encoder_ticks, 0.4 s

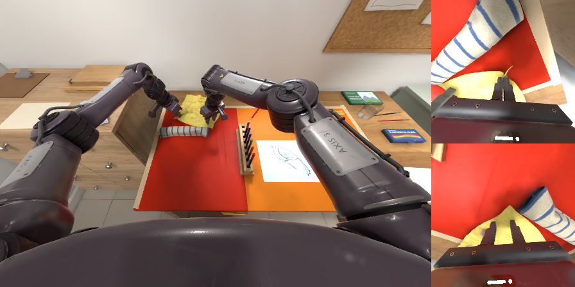R joints 89 -8 -116 36 -60 17 105, 653 27 770, 17 13 -98, -60 80 0, 30. L joints 73 29 -71 52 -70 -11 65, 680 198 783, 26 -21 -94, 64 77 0, 2. Torso joints 635. Base. Head 0 56. Camera 129 2 1334, 55 0 -83, 0 -100 0
3055,1957,725,2461,1369,2239,3240,30,2877,2375,1243,2636,1254,1920,2793,2,635,0,0,2048,2048,2685

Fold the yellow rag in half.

3051,1957,724,2461,1372,2237,3240,30,2877,2375,1243,2636,1254,1920,2793,0,635,0,0,2048,2046,2685
